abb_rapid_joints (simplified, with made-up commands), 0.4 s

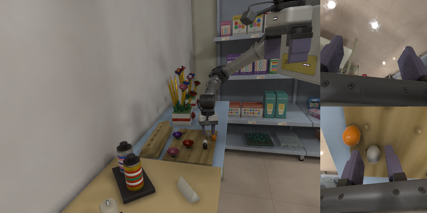R joints 51 39 -84 107 55 -81 -16, 420 -161 43, 0 0 -100, 100 -9 0, 38. L joints 112 73 -83 130 113 -106 61, 342 327 466, 0 0 -100, 0 -100 0, 94. Torso joints 403. Base. Camera 644 832 525, 2 -95 -30, -100 1 -9
T_ROB_R: MoveAbsJ [50.5,39.4,-84.0,106.7,55.2,-80.5,-16.1], v10, fine, tool0;
T_ROB_R: g_MoveTo 37.8;
T_ROB_L: MoveAbsJ [111.8,73.1,-83.4,130.4,113.3,-106.3,61.1], v10, fine, tool0;
T_ROB_L: g_MoveTo 94.0;
Set_torso [403.4];
Set_base [0.0,0.0,0.0];

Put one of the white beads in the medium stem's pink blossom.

T_ROB_R: MoveAbsJ [50.5,39.4,-84.1,106.9,54.7,-80.5,-15.9], v10, fine, tool0;
T_ROB_R: g_MoveTo 33.9;
Set_base [-0.2,0.1,0.0];
